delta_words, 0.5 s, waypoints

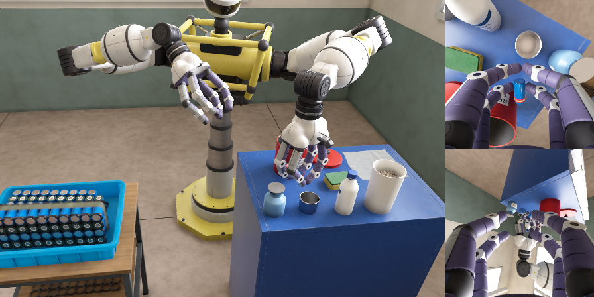R -6 630 1210, 56 64 -53, 56 18 81, 60, tips 30 -43 235, 29 42 235, -29 43 235, -29 -42 235. L 294 790 1048, 3 100 -5, -86 0 -51, 0, tips 29 16 229, 29 -8 226, -29 -26 233, -29 26 233. Camera 1008, 2 55 84, 100 -3 0

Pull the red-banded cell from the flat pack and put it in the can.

R right 0 open 1t500501500i500500500m500500500r500500500 L left 1 up 110 away 11 tipnear 9 tipright 5t500500500i500502499m500521492r500480493
